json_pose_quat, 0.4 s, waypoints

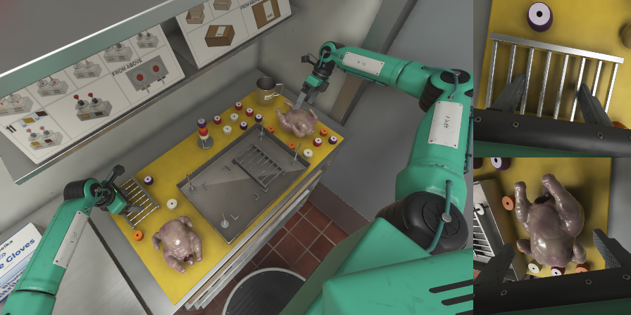R 532 -610 117, 0 41 -91, 2 -91 -41, 110. L 699 122 36, 2 -34 -94, -100 -3 0, 73. Base. Camera 212 73 856, 38 -36 -86, -69 -72 0
{"right": {"position": [0.532, -0.610, 0.117], "rotation": [0.211, -0.977, -0.010, -0.003], "gripper": 0.110}, "left": {"position": [0.699, 0.122, 0.036], "rotation": [0.120, 0.707, -0.685, 0.127], "gripper": 0.073}, "base": [0.000, 0.000, 0.000]}

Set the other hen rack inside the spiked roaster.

{"right": {"position": [0.534, -0.609, 0.116], "rotation": [0.208, -0.978, -0.009, 0.001]}, "left": {"position": [0.615, 0.100, 0.148], "rotation": [0.119, 0.705, -0.687, 0.130], "gripper": 0.062}}
